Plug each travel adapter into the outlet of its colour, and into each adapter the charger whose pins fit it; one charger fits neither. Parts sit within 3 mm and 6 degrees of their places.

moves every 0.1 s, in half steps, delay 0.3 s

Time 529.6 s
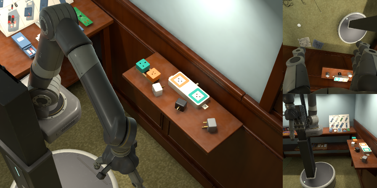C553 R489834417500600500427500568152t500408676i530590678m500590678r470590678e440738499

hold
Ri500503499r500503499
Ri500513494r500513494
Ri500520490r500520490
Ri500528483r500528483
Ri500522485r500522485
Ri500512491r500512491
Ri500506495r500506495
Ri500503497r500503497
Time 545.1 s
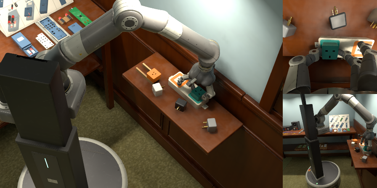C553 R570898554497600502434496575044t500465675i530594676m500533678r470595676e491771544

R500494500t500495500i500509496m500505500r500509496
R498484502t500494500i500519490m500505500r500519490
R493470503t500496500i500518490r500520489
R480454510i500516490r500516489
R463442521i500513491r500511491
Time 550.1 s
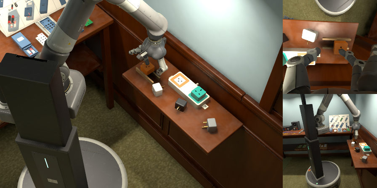C553 R516891588499600502435497576058t500458675i530625657m500540678r470623658e460748556

R492520511
R497524504
R500528500
R500528500
R500524500
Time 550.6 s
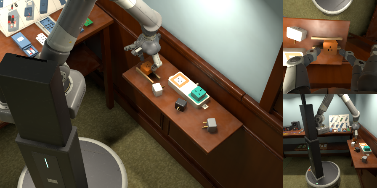C553 R512896595499600502435498576059t500458675i530625657m500540678r470623658e461750560

R500516500
hold
hold
hold
Rt500508501m500491500
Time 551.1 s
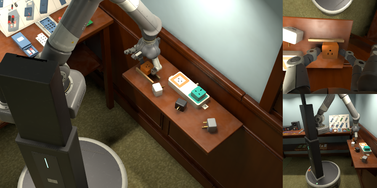C553 R512901595498600502435498576059t500458675i530625657m500540678r470623658e464752562

Rt500511501m500488500
Rt500511501m500487500
Rt500501500m500496500
Rt500514495i500497503m500477492r500499500
R500502500t500528489i500493506m500456480r500496503
Rt500540482m500443467r500493506
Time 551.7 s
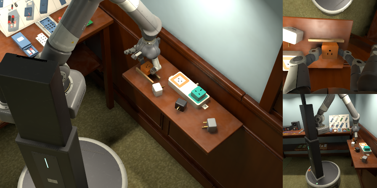C553 R512901595499600502435498576046t500464677i530625657m500533679r470623658e464752562

Ri500492506m500444468r500493505
R500492498t500539483i500492506m500443468r500495504
R502482492i500492506r500495503
R514472482i500492505r500494504
R534466474i500492505
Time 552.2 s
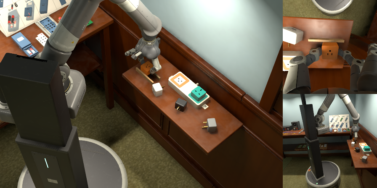C553 R512901595498600502435498576042t500466675i530616664m500532678r470613667e463752561

R556464467502500502500i500492505r500494504
R574468460i500492505
R587472457e530514486
R593480458
R589488463500500500500i500498501r500500499
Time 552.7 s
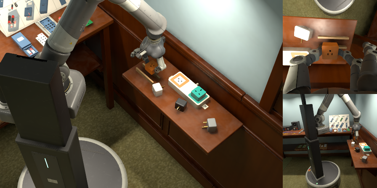C553 R521892588498600503435497576042t500466675i530604672m500532678r470605672e465750555

R580496468502500500500
R566504477r500499500
R545512489500502500500i500499500r500495502
R527512497
R512508500i500498500r500494503
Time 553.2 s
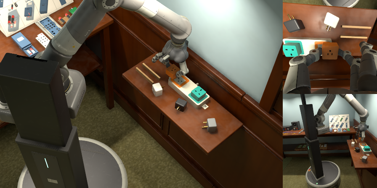C553 R545889578497600504435495576042t500466675i530599675m500532678r470603673e476758552

Ri500497501r500495502
hold
hold
hold
R500502500500500498500
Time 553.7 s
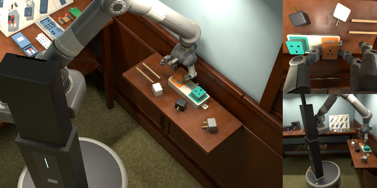C553 R550891577496600503435495576042t500466675i530596675m500532678r470595676e479760552

R498506500
R496510499498498498500
R496512499
R498510502500500498500
R500510500
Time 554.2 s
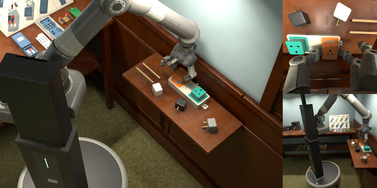C553 R550892577498600503435496576042t500466675i530595676m500532678r470594676e479760552

R500510500
R500510500
R500512500
R500514500
R500518500
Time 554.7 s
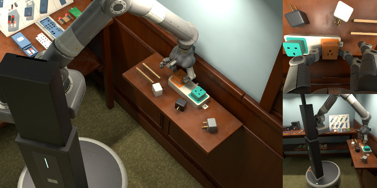C553 R550895577499600503435497576042t500467675i530595676m500532678r470594676e480761553

R500516500
R498516500
R500522500
R500524500
R498528500
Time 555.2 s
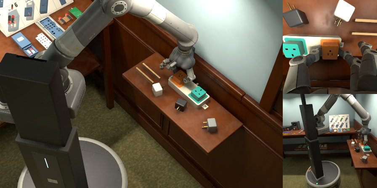C553 R550897577499600503435497576042t500467675i530595676m500532678r470594676e481762553

R500528500
R500528502
R500532502
R502502502
hold
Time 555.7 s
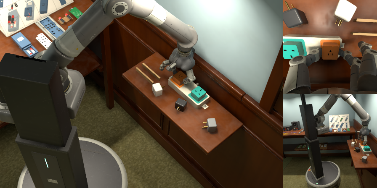C553 R550898577499600504435497576042t500468674i530595676m500533677r470594676e482763553

hold
hold
hold
hold
R500498502
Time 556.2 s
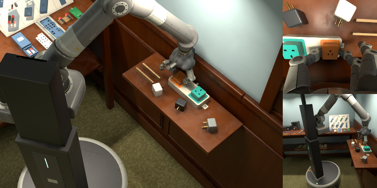C553 R550898577498600503435496576042t500467674i530595676m500533677r470594676e481763553

R498494502
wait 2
R500496502t500520494m500468489
Rt500501500m500499500
Rt500499500m500501500
Rt500498500m500502500
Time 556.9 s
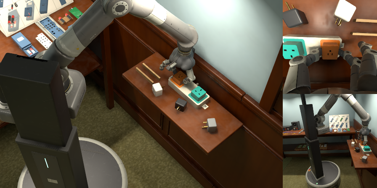C553 R550898577498600503435497576043t500467675i530595676m500533678r470594676e481762553

R500496500t500497500m500503500
R498494500t500495500i500508496m500505500r500509496
R496484497t500494500i500518490m500505500r500519490
R495472493i500520488r500520489
R492452482i500518488r500517488
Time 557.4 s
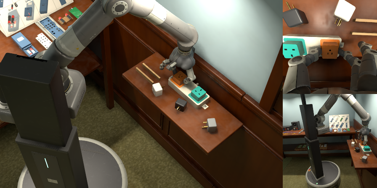C553 R550897577499600503435497576051t500462675i530597675m500537678r470596676e480762553

R486436470500504498500i500513490r500513490
R479426455506520489500r500509492
R473426441512540480500i500505496r500506495
R473442441513558476500
R480464451509566475500i500501499r500502499
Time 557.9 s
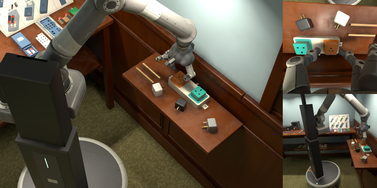C553 R547883571503600505440498580059t500458675i530622659m500540678r470621660e470752547

R487482467504566480500
R491488476501564486500
R494492478500564490500i500503497
R495496483499564494500
R497498485497564495500
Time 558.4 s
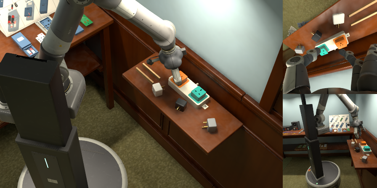C553 R542873558527596503496498600059t500458675i530621660m500540678r470625657e450741544

R499500485496570497500i500505496
R501500484498576500500
R501502484500580502500i500503497
R501504484500582502500
R503506486502582502500
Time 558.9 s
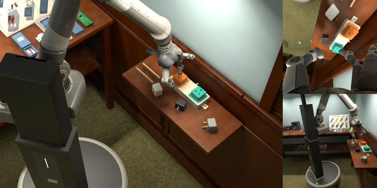C553 R542872553526595484558498581059t500458675i530624657m500540678r470625657e448743556

R505508487504582501500e534536554
R507512485504582501500i500499501e539540549
R507516485504582501500
R510522482504582501500
R514530481506578499500
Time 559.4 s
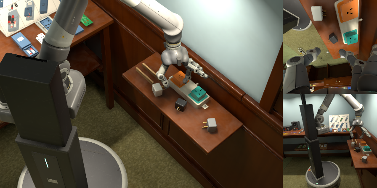C553 R542874548506596472599498514059t500458675i530625656m500540678r470625657e456752570

R521550486504558499500
R529566490502536498500
R529564498502516498500
R524550503
R516530503
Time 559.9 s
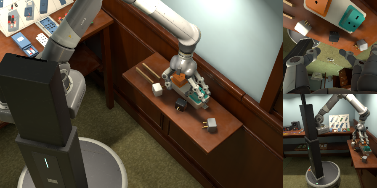C553 R547886545490597477588498453059t500458675i530624657m500540678r470625657e472766576

R507514504
hold
R500500500
hold
hold
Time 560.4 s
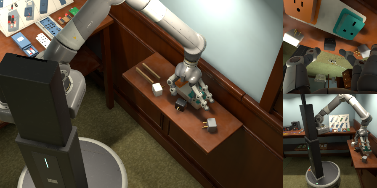C553 R551893545490597478588498452059t500458675i530624657m500540678r470625657e477772577

R500510500498504500500
R500520502498508500500
R499530504
R500538502500502498500
R498538498
R500534498
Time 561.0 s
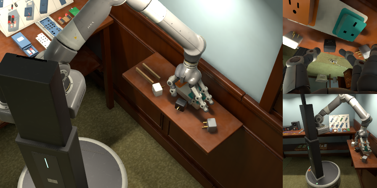C553 R551898546489597478586498449059t500458675i530624657m500540678r470625657e479774578

R500524500500500500500
R500514502
hold
hold
hold
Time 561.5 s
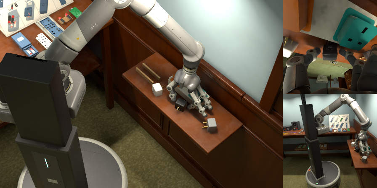C553 R551906546489597478586497448059t500458675i530624657m500540678r470625657e482778579

Rt500508501m500491500
Rt500511501m500488500
Rt500511501m500488500
Rt500512500m500488500
Rt500507498i500499501m500489497
Rt500521492i500495505m500467486r500497503
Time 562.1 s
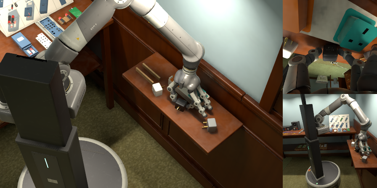C553 R551906546490597478586497448043t500465676i530624657m500531679r470625657e482778579

Rt500534485i500493506m500448472r500493506
Rt500538482i500493506m500445467r500492507
R498492500t500540482i500491507m500443467r500492506
R494478499t500539482i500493505r500492506
R488456500i500494504r500492506
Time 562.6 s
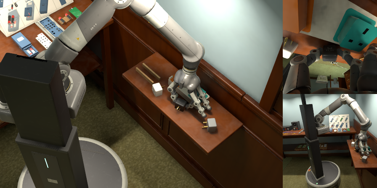C553 R551906546490597478586497448038t500468676i530617664m500530678r470619662e482778579

R485434505r500492505
R483424511511500498500
R486422518528498492500
R488432516546496487500t500538483i500503498r500495503
R491452512554496485500r500493504
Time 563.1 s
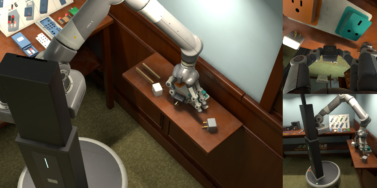C553 R548892547491598481586498448038t500468675i530605672m500530678r470607671e474768577

R496468511557498483500
R498474512557500483500
R498478510557502483500
R498482512557506483500
R499484514557508481500
